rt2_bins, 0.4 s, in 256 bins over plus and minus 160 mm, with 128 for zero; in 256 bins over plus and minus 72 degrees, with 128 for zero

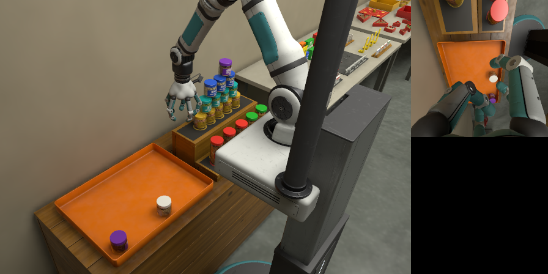R 538 -55 359, 0 -1 -100, -55 83 -1, 63, tips 0 28 100, 43 -14 147, 27 36 147, -27 36 147, -42 -14 147. Base. Camera -273 795 1141, 50 -62 -61, -76 -65 4

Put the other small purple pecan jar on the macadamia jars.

0 111 210 88 128 128 146 155 128 128 128 128 128 128 128 128 128 128 128 128 128 128 128 128 128 128
